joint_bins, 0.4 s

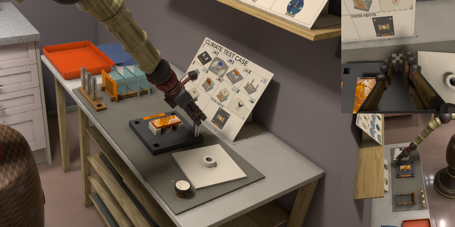R joints -10 16 68 57 -104 6 -69, 784 113 115, 64 2 -77, 2 -100 -1, 18. Torso joints 299. Camera 86 -856 836, 44 73 -52, 88 -48 7

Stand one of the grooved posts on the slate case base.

128 129 136 120 126 128 130 18 128
